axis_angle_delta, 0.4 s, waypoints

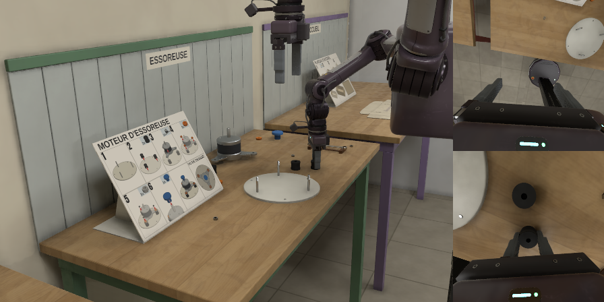R 429 -317 18, 0 0 -100, 43 -90 0, 34. L 343 294 452, 0 0 -100, 0 -100 0, 110. Base. Camera 5 1335 619, 41 -86 -31, -90 -43 -3

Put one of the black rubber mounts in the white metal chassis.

right position: -2.2 13.7 7.4; rotation: 0.00 -0.03 1.00 10.0; gripper: 3.0
left position: 0.0 0.1 0.0
base: 0.0 0.0 0.0
